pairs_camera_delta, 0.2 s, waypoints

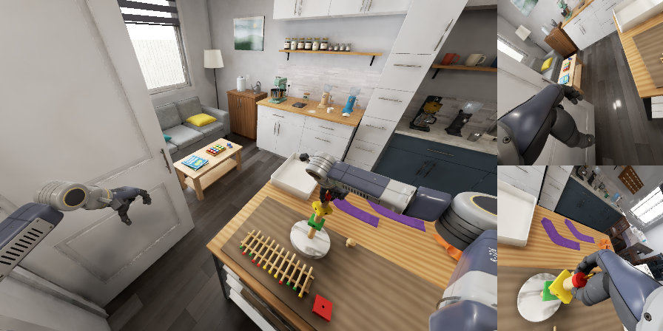R 312 131 662, 0 79 61, 92 -24 31, 22, tips 14 28 124, 24 66 126, 6 64 126, -10 43 56, -22 42 50. L -400 165 599, -3 78 62, -20 60 -77, 74, tips 15 -2 124, 24 -91 125, 7 -91 126, -10 -40 66, -21 -39 60. Base. Head 0 37. Camera 1707, 0 -80 -61

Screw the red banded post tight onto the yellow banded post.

R: position x=+0 y=-1 z=+1 rotation rx=-0.1 ry=-5.9 rz=-4.6 grip=-2 thumb thumb_x=+0 thumb_y=-1 thumb_z=+0 index index_x=+0 index_y=+1 index_z=+0 middle middle_x=+0 middle_y=+1 middle_z=+0 ring ring_x=+0 ring_y=+0 ring_z=+0 little little_x=+1 little_y=-1 little_z=+1 | L: position x=+1 y=+0 z=+0 rotation rx=+0.0 ry=-0.4 rz=-0.3 grip=-1 thumb thumb_x=+0 thumb_y=+0 thumb_z=+0 index index_x=+0 index_y=+0 index_z=+0 middle middle_x=+0 middle_y=+0 middle_z=+0 ring ring_x=+0 ring_y=+0 ring_z=+0 little little_x=+0 little_y=+0 little_z=+0 | base forward=+0 left=+0 turn_left=+0.0
